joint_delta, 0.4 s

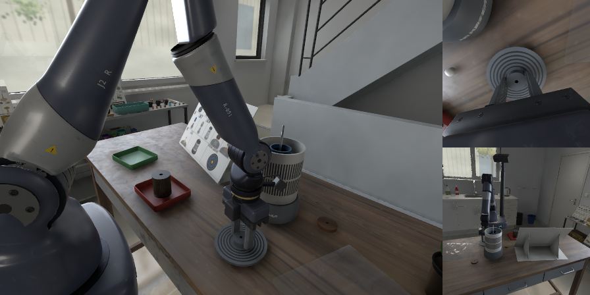R joints 16 42 108 -1 30 -9, 408 -99 27, -1 0 -100, -10 -100 1, 39. Torso joints 570. Base. Camera 104 -372 438, 59 70 -40, 77 -64 3

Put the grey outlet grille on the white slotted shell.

R501393495502612497462 B500500500
